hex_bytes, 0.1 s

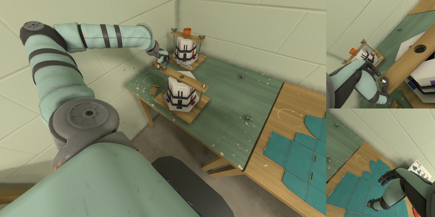R 475 371 64, 0 100 0, 88 0 47, 50, tips 13 8 105, 18 71 105, 4 71 106. L -28 364 517, -1 100 -6, -66 -5 -75, 19, tips 13 -17 91, 14 -60 92, 6 -37 55. Base. Head 42 50. Camera 561, -8 83 56, 100 10 0

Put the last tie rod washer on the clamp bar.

8008008008008008005DB8008008008008008008008008008017FD7E5800800800AD78008008008008008007F380081C800800800800800
